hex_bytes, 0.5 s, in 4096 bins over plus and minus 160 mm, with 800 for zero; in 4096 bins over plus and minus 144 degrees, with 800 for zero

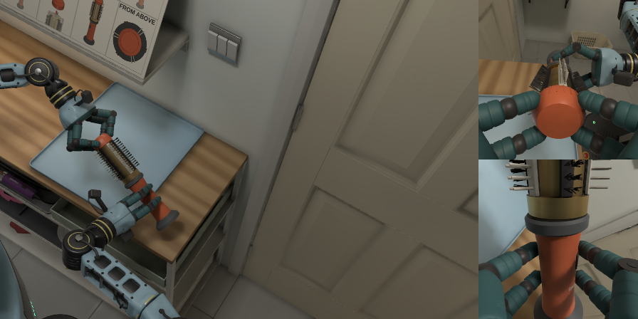R -81 1102 638, 58 24 78, 54 -83 -14, 34, tips 18 -25 130, 19 25 130, -19 24 130, -19 -25 131. L -187 1021 722, 68 52 -52, -53 -14 -83, 30, tips 19 23 109, 19 -23 108, -19 -18 107, -19 19 108. Base. Camera 1213, 11 81 57, 99 -13 0

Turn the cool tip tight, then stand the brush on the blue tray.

800800800800800800D428008008008008008008008008008008008007FD8058037FD7FC870DDA800800800800800800800800800800800800800800800
